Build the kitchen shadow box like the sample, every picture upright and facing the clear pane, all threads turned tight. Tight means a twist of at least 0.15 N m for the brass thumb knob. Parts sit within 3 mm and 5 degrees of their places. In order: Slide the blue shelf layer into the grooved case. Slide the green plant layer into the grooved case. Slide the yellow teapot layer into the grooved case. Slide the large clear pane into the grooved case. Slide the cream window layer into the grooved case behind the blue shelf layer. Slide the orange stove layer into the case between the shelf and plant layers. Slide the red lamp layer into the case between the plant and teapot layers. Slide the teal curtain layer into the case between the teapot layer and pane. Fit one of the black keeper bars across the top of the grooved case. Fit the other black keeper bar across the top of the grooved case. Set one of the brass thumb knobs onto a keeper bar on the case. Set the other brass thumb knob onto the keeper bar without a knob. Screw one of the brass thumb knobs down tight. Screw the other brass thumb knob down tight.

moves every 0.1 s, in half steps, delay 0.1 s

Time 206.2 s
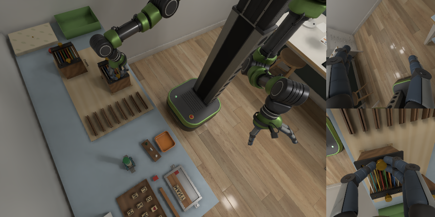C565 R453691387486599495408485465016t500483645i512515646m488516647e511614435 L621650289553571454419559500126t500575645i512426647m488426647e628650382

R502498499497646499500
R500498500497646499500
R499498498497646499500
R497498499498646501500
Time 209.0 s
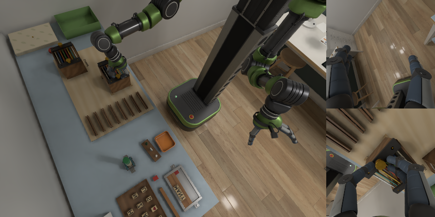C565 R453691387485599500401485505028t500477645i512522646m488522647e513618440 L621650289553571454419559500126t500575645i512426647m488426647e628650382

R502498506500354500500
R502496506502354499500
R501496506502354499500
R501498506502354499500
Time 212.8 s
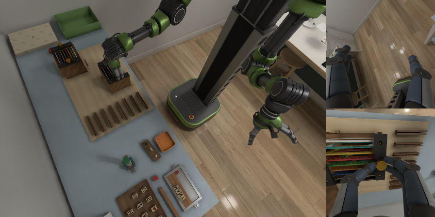C565 R453692387509599488561485422016t500482645i512516646m488516647e522625438 L621650289553571454419559500126t500575645i512426647m488426647e628650382

R506498504502646499500
R505498502502646499500
R505496502502646499500
R504496500500646500500
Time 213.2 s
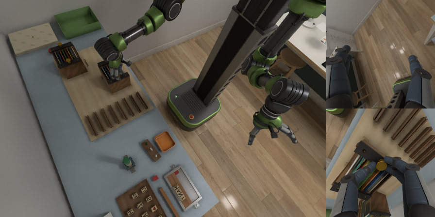C565 R453692387496599486468485406016t500482645i512515646m488515647e515616434 L621650289553571454419559500126t500575645i512426647m488426647e628650382

R504496500500646500500
R504498500499646498500
R504498500499646498500
R502498499499646498500
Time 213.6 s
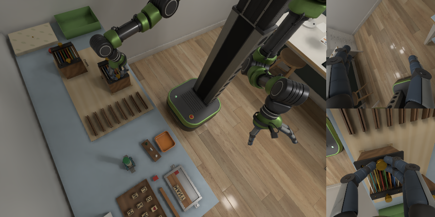C565 R453692387486599495407485465016t500483645i512515646m488516647e511614435 L621650289553571454419559500126t500575645i512426647m488426647e628650382

R502496499499646498500
R500498500499646498500
R500498500499646498500
R498498501498646501500
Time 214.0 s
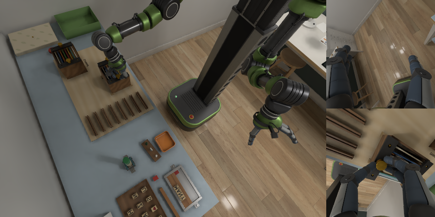C565 R453692386488599508414486549016t500483645i512515646m488515647e514620441 L621650289553571454419559500126t500575645i512426647m488426647e628650382

R498498501498646501500
R496498502498646501500
R496498502498646501500
R497498503501646502500
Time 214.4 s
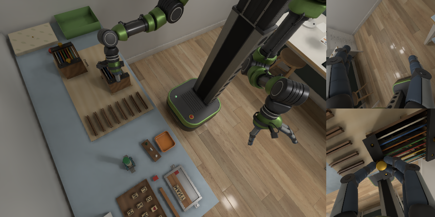C565 R453692386499599514484486598016t500482645i512515646m488515647e520628446 L621650289553571454419559500126t500575645i512426647m488426647e628650382

R498498505501646502500
R498498505499618503500t500505499i500497499m500496499
R497498503500572504500t500501500i500501500m500501500
Rt500499500i500502500m500502500
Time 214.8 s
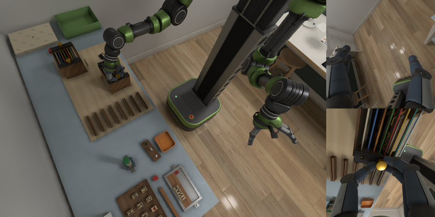C565 R453692386510599511559486580016t500482645i512515646m488515647e526632448 L621650289553571454419559500126t500575645i512426647m488426647e628650382

Rt500499500
hold
hold
R502498504500474500500t500496500i500503500m500503500
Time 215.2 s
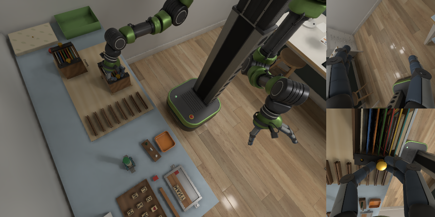C565 R453692386509599510565486575020t500480645i512517646m488517647e526633448 L621650289553571454419559500126t500575645i512426647m488426647e628650382

R503496501500430500500m500504500
R504496500500392500500t500497500
R504496500498372501500t500499500i500502500m500503500
R504498500498364501500i500502500
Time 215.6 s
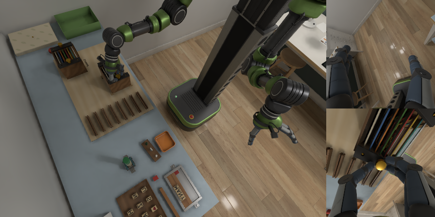C565 R453691386504599514527485595026t500477645i512520646m488521647e525632448 L621650289553571454419559500126t500575645i512426647m488426647e628650382

R504498500497362499500
R505498502497362499500
R503496503497364499500
R503496503497364499500
